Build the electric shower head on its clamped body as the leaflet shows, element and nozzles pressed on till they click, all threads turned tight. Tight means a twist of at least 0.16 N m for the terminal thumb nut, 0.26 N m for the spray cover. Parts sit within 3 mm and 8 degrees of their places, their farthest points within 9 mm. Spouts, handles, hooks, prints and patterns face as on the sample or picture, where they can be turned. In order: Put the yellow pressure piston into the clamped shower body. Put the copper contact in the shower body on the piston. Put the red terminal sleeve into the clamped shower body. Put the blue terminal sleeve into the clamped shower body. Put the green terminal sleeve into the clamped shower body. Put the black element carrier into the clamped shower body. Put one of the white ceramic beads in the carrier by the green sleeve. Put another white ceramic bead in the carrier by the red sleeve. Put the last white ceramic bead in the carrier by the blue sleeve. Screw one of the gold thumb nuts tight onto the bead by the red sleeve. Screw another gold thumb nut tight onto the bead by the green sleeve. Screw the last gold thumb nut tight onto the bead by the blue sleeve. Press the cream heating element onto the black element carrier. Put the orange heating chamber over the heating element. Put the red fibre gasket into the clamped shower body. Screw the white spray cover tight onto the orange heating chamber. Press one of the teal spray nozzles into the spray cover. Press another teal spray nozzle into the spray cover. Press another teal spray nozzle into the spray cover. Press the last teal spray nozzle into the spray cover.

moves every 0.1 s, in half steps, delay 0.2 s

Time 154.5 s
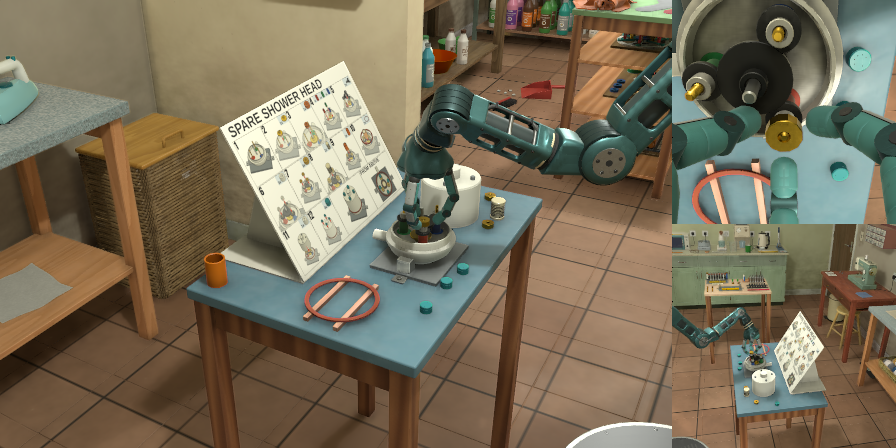C529 R535661554500600500543500410033t500474653i522513653m478512652e605624535

R545484534500516500500
R562498549500522500500
R573512562498528499500
R577526564499530497500
R576536561499530497500
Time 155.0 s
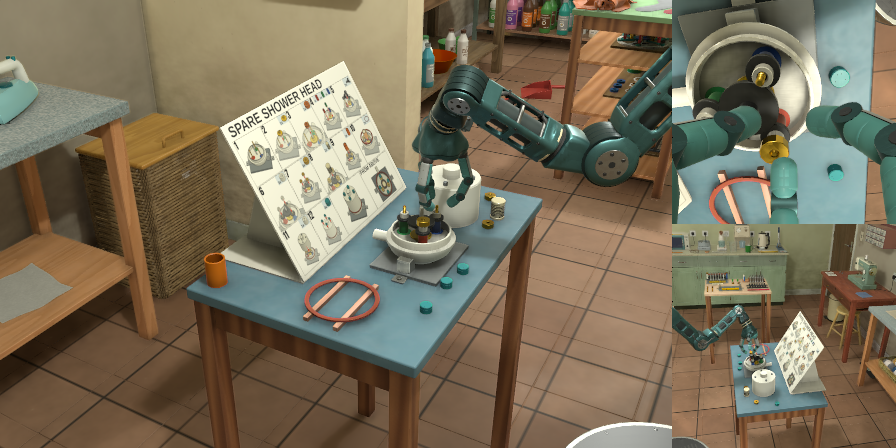C529 R546657562499600500530501405033t500474653i522513653m478512652e612628539

R577546555501532498500
R578550553502534501500
R570550560502530501500
R559548567500524500500
R539546565
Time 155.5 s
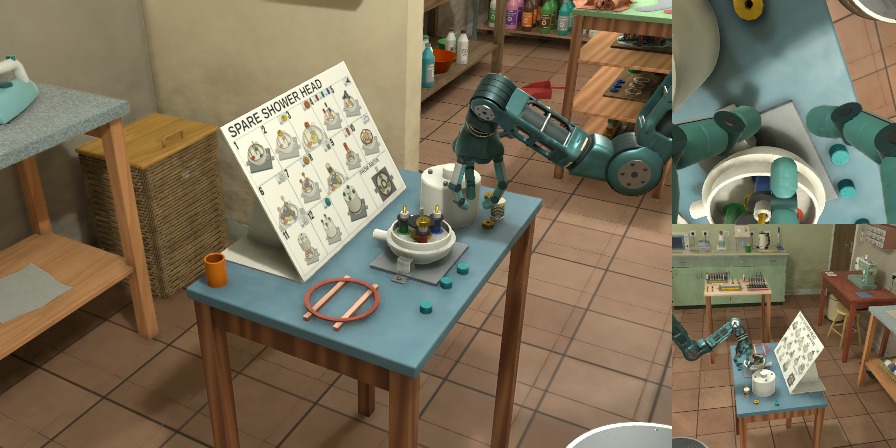C529 R566668578499600500501500400033t500474653i522513653m478512652e627635542

R523544557501500498500
R510538535501494498500
R505530512500492500500
R500516500
hold
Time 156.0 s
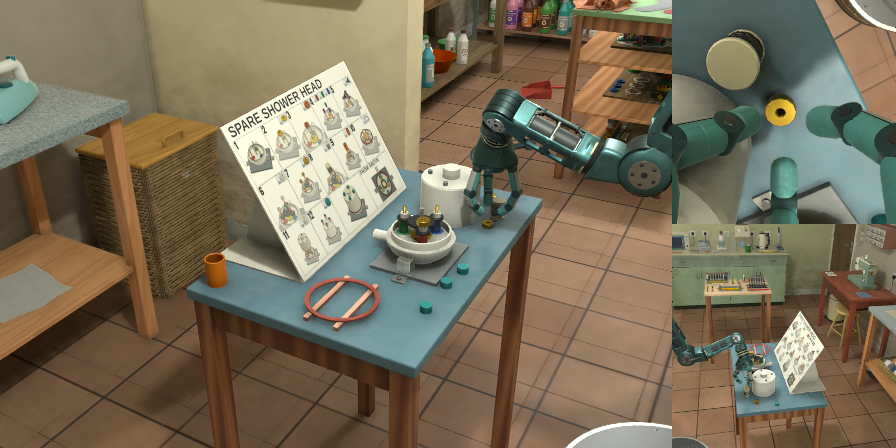C529 R574679591500600499496499400033t500474653i522513653m478512652e631636545

hold
hold
R500506500
R500514500
R500524500
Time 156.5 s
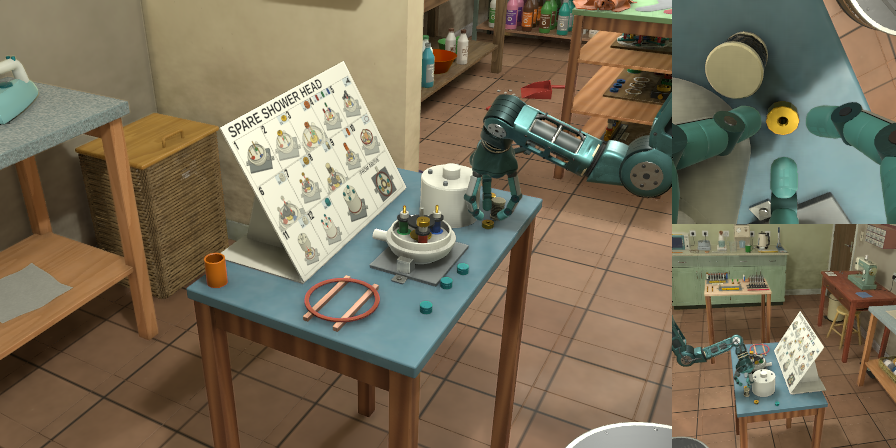C529 R574681591500600500498500400033t500474653i522513653m478512652e632636545

R500528500503500499500
R500524500
R500516500500500500500
R500508500
hold
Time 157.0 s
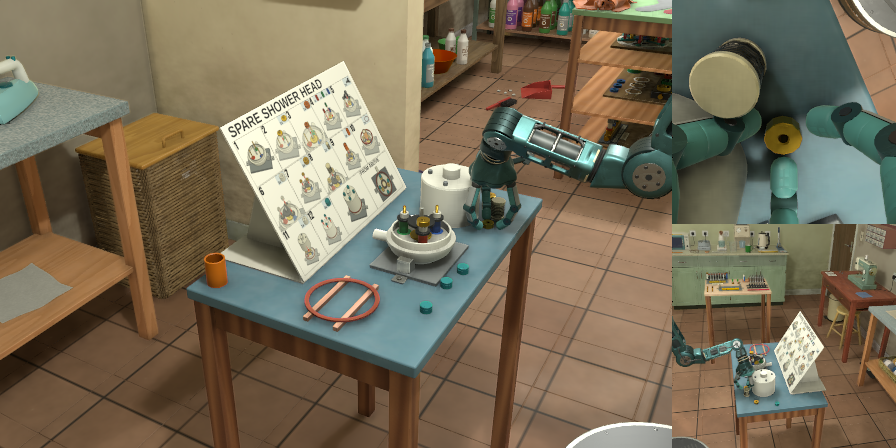C529 R574687591500600500498500400033t500474653i522513653m478512652e632636544

hold
Rt500505500i495497500m504498500
hold
Rt500505500i495497500m504498500
Rt500505500i495497500m504497500
Rt500505500i495497500m504498500
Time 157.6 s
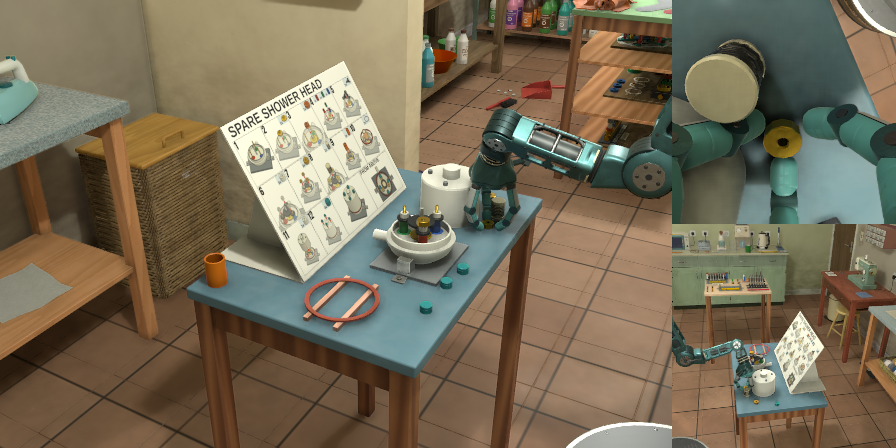C529 R574687591500600500498500400025t500479653i518510653m481511652e632636544

Rt500501500i497498500m501500500
Rt500504498i494497497m506497497
Rt500508496i489494494m511494494
Rt500512494i485492491m514492492
hold
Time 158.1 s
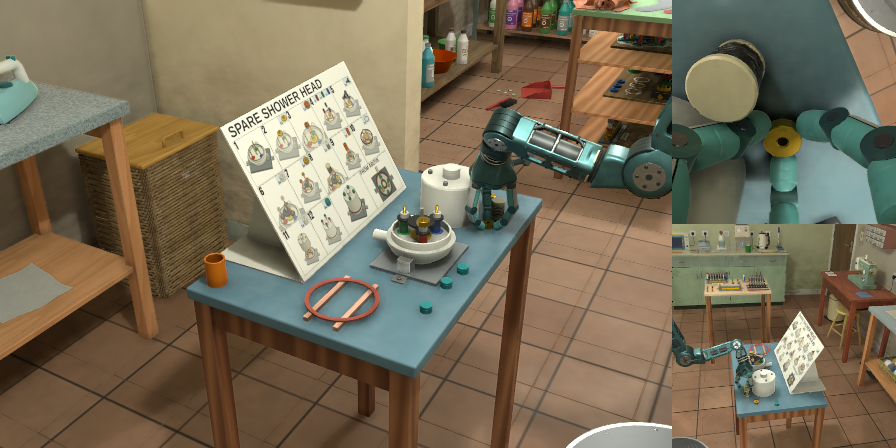C529 R574687591500600500498500400020t500482653i515509653m483510653e632636544

hold
Rt500510495i487493493
hold
hold
R500488500
R499474497
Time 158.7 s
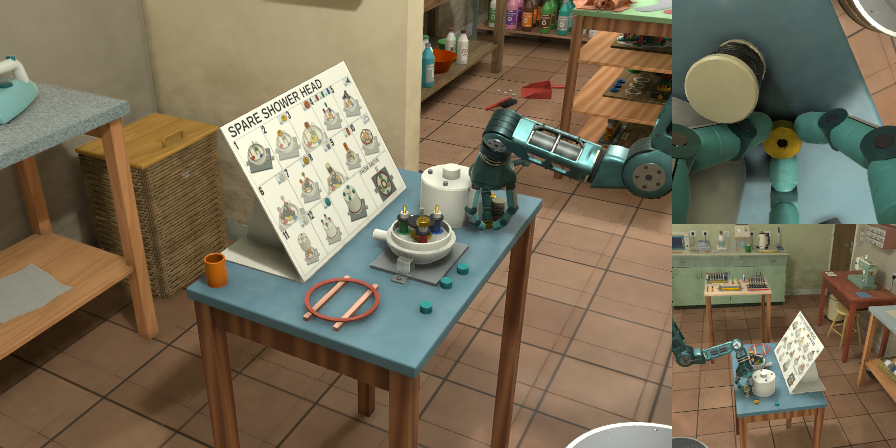C529 R574687591500600500498500400018t500482652i514508652m484509652e632636544

R498458483501498503500
R495448468503492504500
R491440447502478501500
R480438434499462497500
R460440436497452496500
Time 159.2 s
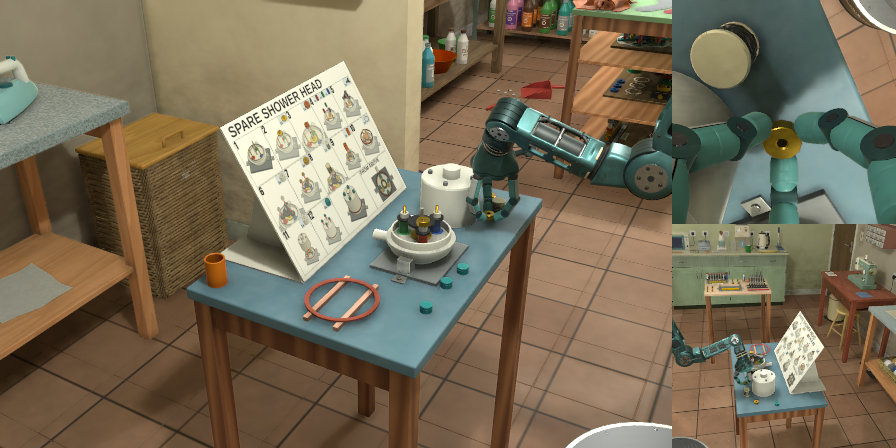C529 R573677587498600501502501400018t500482652i514508652m484509652e633637542

R438442447498450499500
R421446460498450499500
R413452472498450499500
R409458474498448499500
R407464473499446502500
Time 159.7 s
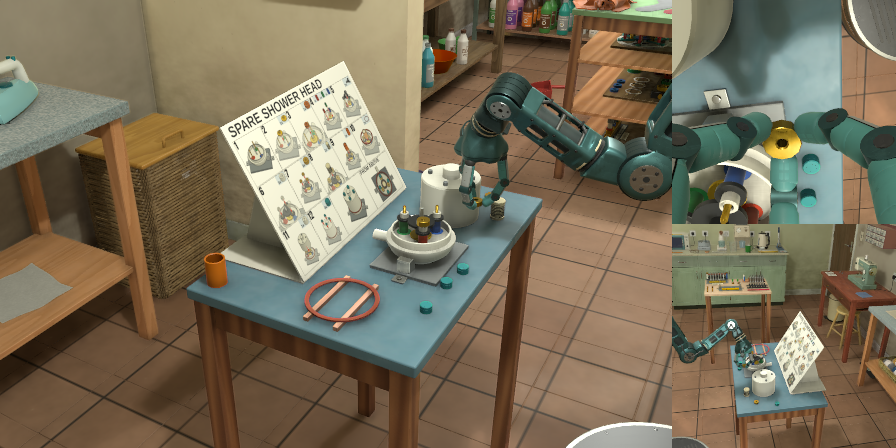C529 R559662572500600501544500410018t500482652i514508652m484509652e622633541

R406474479499450502500
R409484490499454502500
R421496497499460502500
R439504503499468502500
R464512503501480503500
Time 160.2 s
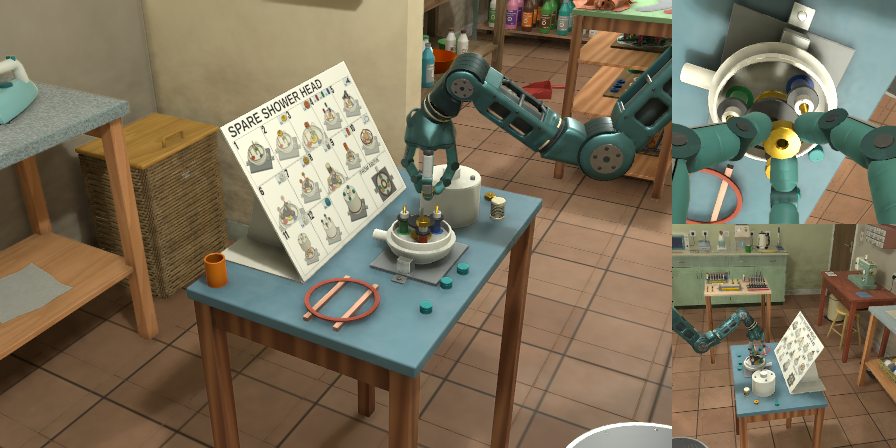C529 R534655567501600500580500440018t500482652i514508652m484509652e606624544

R486516501501488503500
R499512502
R502504501
hold
Rm513491493
